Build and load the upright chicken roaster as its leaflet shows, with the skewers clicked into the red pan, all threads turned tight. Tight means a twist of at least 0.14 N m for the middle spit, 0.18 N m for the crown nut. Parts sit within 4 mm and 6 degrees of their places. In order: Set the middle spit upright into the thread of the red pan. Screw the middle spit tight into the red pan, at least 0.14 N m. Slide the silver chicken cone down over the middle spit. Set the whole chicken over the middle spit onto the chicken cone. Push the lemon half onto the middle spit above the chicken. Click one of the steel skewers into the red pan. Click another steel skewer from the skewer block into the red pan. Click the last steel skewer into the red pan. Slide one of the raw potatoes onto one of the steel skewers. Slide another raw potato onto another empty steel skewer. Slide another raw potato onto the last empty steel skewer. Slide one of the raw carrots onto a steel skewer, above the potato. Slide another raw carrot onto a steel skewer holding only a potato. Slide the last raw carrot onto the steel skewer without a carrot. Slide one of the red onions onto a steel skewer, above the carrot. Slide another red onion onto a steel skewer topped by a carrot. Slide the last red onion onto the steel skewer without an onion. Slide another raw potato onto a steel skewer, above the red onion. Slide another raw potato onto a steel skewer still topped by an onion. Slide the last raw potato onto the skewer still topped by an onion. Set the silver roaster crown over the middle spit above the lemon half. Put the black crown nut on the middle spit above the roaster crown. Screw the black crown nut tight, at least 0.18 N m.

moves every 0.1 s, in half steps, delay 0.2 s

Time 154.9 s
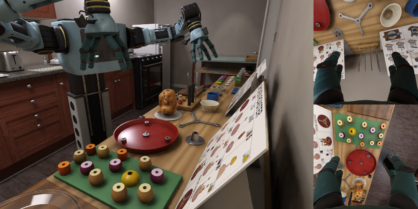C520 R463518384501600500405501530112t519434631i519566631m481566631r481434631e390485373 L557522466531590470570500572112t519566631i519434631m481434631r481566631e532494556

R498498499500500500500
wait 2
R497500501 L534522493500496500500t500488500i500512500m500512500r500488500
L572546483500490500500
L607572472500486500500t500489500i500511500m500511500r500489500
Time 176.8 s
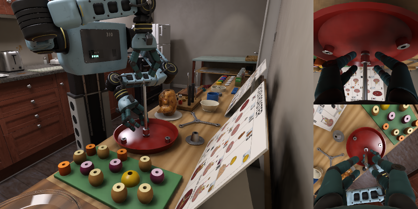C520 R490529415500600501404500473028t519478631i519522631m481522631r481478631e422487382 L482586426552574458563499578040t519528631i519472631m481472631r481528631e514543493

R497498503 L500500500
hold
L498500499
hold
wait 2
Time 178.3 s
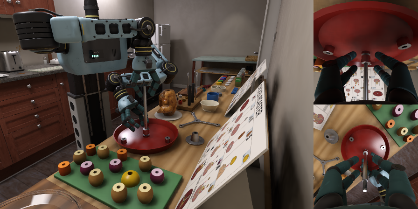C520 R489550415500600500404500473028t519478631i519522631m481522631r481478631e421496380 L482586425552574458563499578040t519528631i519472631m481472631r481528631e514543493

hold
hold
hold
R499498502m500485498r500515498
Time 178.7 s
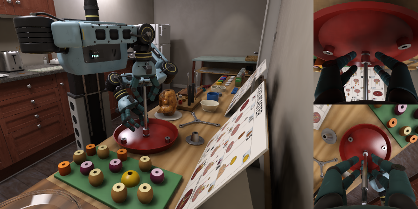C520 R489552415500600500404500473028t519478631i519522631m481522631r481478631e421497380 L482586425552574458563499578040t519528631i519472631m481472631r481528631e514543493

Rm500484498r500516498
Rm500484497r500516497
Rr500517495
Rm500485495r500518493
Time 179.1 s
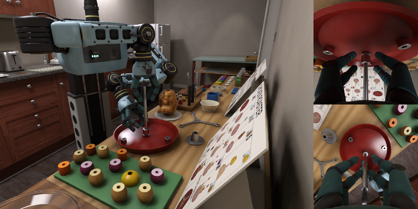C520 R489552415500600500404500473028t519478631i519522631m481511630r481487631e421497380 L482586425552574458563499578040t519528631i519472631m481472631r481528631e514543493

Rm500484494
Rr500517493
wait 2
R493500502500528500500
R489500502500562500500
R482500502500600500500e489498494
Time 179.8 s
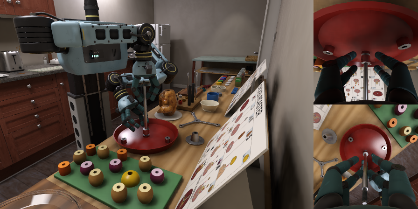C520 R489552415500600500403500477028t519478631i519522631m481510631r481487632e421497380 L482586425552574458563499578040t519528631i519472631m481472631r481528631e514543493

R479500505500626500500e487496493
R479500512500640500500e492490497
R479500516500646500500
R485500518500648500500
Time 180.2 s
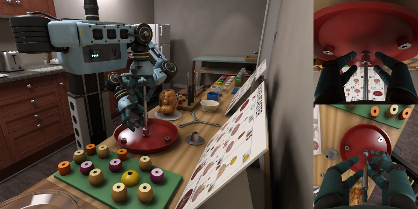C520 R486552416500600500409500542028t519478631i519522631m481510631r481487632e419496379 L481586425552574458563499578040t519528631i519472631m481472631r481528631e514543493

R488500521500650500500
R494500523500650500500e506498502
R498500525502650501500e513494507
R505500523502648501500e513492507
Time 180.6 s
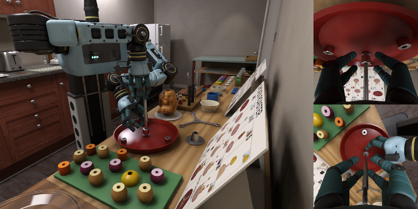C520 R484552419500600500475500597028t519478631i519522631m481510631r481488632e419496379 L481586425552574458563499578040t519528631i519472631m481472631r481528631e514544493

R509502522500648500500e518492510
R512500519500648500500
R517500517501650498500
R519500511501650498500
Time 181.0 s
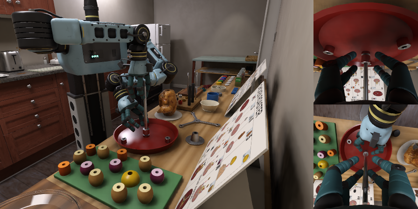C520 R485552423499600500558500581028t519478631i519522631m481511631r481488632e421494381 L481586425552574458563499578040t519528631i519472631m481472631r481528631e514544493

R521502505501650498500e518496510
R523500502501650498500e516492510
R523500495501650498500e514492509
R520500490501650498500e512492508
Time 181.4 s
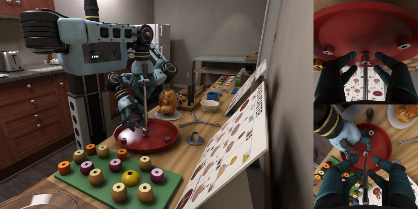C520 R488552425500600500600500507028t519478631i519522631m481511631r481488632e424493383 L482586426552574458563499578040t519528631i519472631m481472631r481528631e514543493

R518500485501648498500
R515500482501648498500
R512500479500648500500
R506500477500650500500e498496499
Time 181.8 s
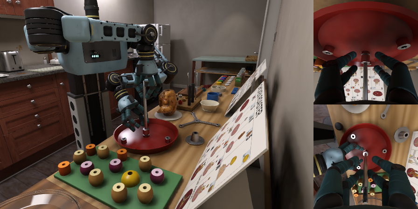C520 R492552423500600501569500427028t519478631i519522631m481510631r481488632e426492384 L482586426552574458563499578040t519528631i519472631m481472631r481528631e514543493

R500500475500650500500e496490499
R495500477499650497500e487490493
R491500478499644497500e487490493
R487500483498624499500
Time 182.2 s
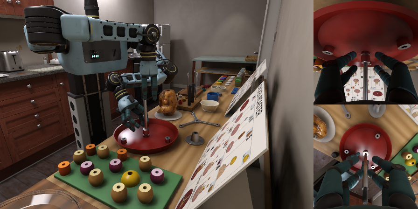C520 R493552419500600500487500401028t519478631i519522631m481510631r481488632e425491383 L482586425552574458563499578040t519528631i519472631m481472631r481528631e514544493

R488500487500596500500
R492500493500560500500
hold
hold
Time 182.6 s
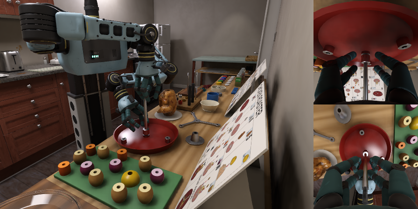C520 R492552417500600500432500427028t519478631i519522631m481510631r481488632e423490382 L482586425552574458563499578040t519528631i519472631m481472631r481528631e514544493

hold
hold
Rm500511500r500493500
Rm500511499r500489500
Rm500510498r500487499
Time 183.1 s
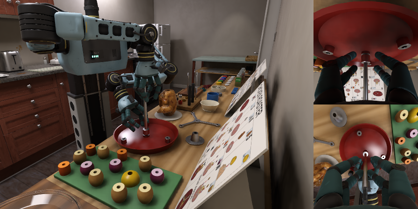C520 R491552416500600500429500430028t519478631i519522631m481511631r481487632e423490382 L482586425552574458563499578040t519528631i519472631m481472631r481528631e514544493

R497500501m500506500r500493500
Rm500501501r500501500
Rm500498501r500505500
hold
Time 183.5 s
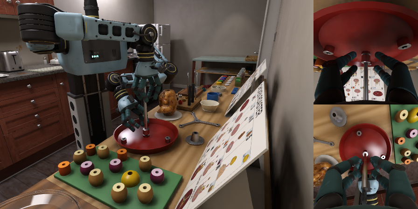C520 R491552416500600500429500430028t519478631i519522631m481521631r481477632e423490382 L482586425552574458563499578040t519528631i519472631m481472631r481528631e514544493

hold
hold
R502498505500472500500
R507496509500442500500
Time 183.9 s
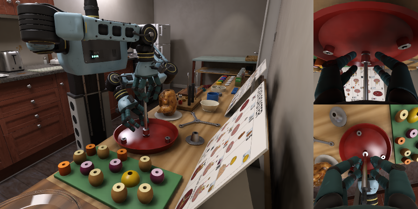C520 R491552416500600500429500430028t519478631i519522631m481519631r481481632e423491382 L482586425552574458563499578040t519528631i519472631m481472631r481528631e514544493

R509496516500406500500e516500510
R508496520498382499500
R503498522498368499500
R500498525500362500500 L499498502
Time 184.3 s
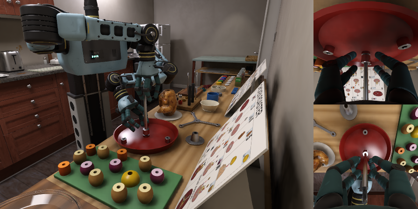C520 R493552418500600500468500405028t519478631i519522631m481518631r481481632e425491383 L482586425552574458563499578040t519528631i519472631m481472631r481528631e514544493

R494500523499360502500
R490500522499360502500e504506501
R487498519500360500500e500500500
R483498517500360500500
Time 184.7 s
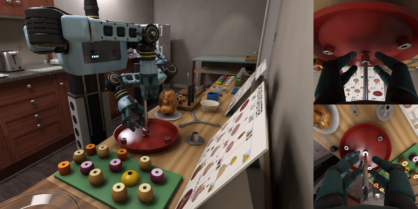C520 R492552422500600500547500412028t519478631i519522631m481518631r481481632e426493384 L482586425552574458563499578040t519528631i519472631m481472631r481528631e514544493

R478498513500360500500
R478498509500360500500
R477500505499360502500e488506492
R477500500499360502500e486504491
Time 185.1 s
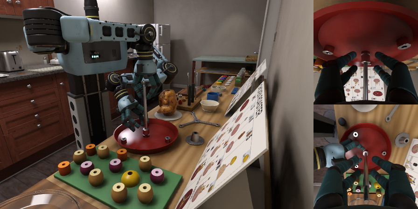C520 R489552424501600500597499476028t519478631i519522631m481518631r481481632e425493383 L482586425552574458563499578040t519528631i519472631m481472631r481528631e514544493

R478500496499360502500e484502490
R479498493499360502500e484506490
R481498487500360500500e482506490
R485498484500360500500e482508490
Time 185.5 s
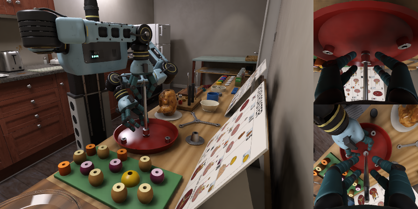C520 R486552424500600501583500555028t519478631i519522631m481518631r481481632e422494381 L482586425552574458563499578040t519528631i519472631m481472631r481528631e514544493

R490500481500360500500e487506493
R492500480497360501500e489506494
R498500480497360501500e491506495
R503498480497360501500e493506495
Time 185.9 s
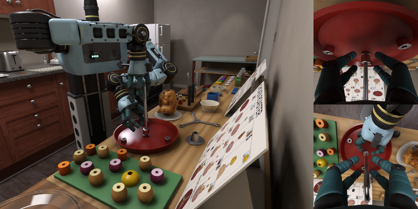C520 R484552420500600501515499599028t519478631i519522631m481518631r481481632e419495379 L482586425552574458563499578040t519528631i519472631m481472631r481528631e514544493

R507500481499360502500e500502500
R510498482500360500500
R514498486500360500500
R517498489498360499500
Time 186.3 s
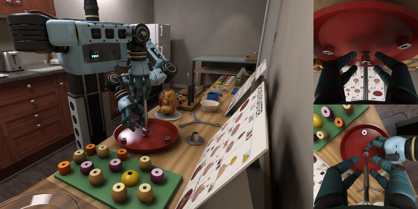C520 R485552417499600500437499578028t519478631i519522631m481518631r481481632e418496379 L482586425552574458563499578040t519528631i519472631m481472631r481528631e514544493

R519500494498360499500
R520500498498364499500e514502507
R518498502500382500500e513500507
R513498505500408500500e511498506
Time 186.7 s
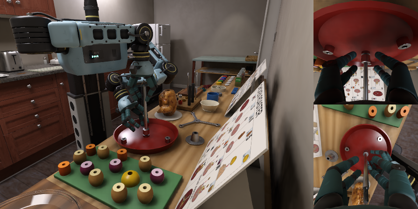C520 R488552415500600500400500507028t519478631i519522631m481518631r481481632e420497380 L482586425552574458563499578040t519528631i519472631m481472631r481528631e514543493

R508500503500444500500e509498505
Re505498504
R499498502 Le503500499
Re500498500
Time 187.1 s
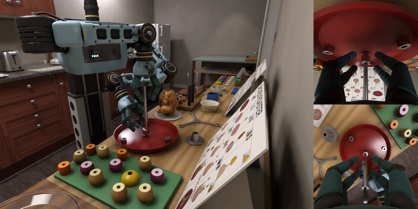C520 R490552415499600500406499466028t519478631i519522631m481518631r481481632e422496381 L482586425552574458563499578040t519528631i519472631m481472631r481528631e514544493

hold
hold
hold
Rm500484497r500516496
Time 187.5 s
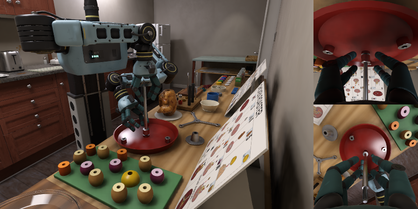C520 R490551415500600500406500465028t519478631i519522631m481518631r481481632e422496381 L482586425552574458563499578040t519528631i519472631m481472631r481528631e514543493

hold
Rr500513497
Rm500487495r500518494
Rm500484494r500518493
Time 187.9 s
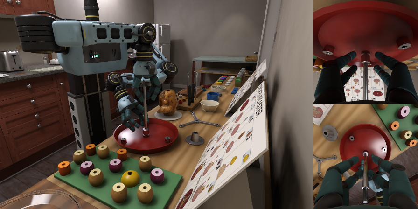C520 R490551415500600500406500465028t519478631i519522631m481511631r481488632e422496381 L482586425552574458563499578040t519528631i519472631m481472631r481528631e514543493

hold
hold
Rm500484493
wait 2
R493500502500528500500
R489500500500558500500
R482500502500594500500
R478502503498618499500
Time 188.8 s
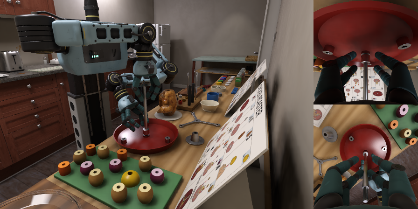C520 R489551415500600500402500478028t519478631i519522631m481511631r481488632e421496380 L482586425552574458563499578040t519528631i519472631m481472631r481528631e514543493

R476502506498634499500e487498493
R479500512500638500500e487498493
R481500517500640500500e494494498
R484502520500640500500e498496499
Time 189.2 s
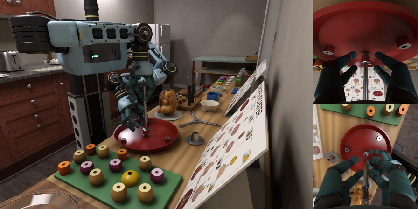C520 R486551416500600500413500549028t519478631i519522631m481510631r481488632e419496379 L482586425552574458563499578040t519528631i519472631m481472631r481528631e514543493

R488502521500642500500e500498500
R494500523500642500500e504498501
R498500525502640501500e511494506
R502502524502640501500
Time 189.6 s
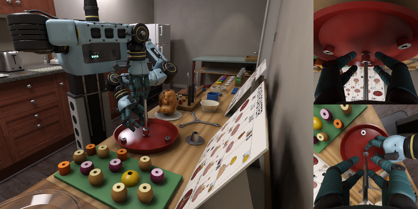C520 R483551419500600500478500598028t519478631i519522631m481511631r481488632e418495379 L481586425552574458563499578040t519528631i519472631m481472631r481528631e514543493

R507502522501640498500
R512500519500642500500
R515500516500642500500e519496511
R519500513502642501500e518494510
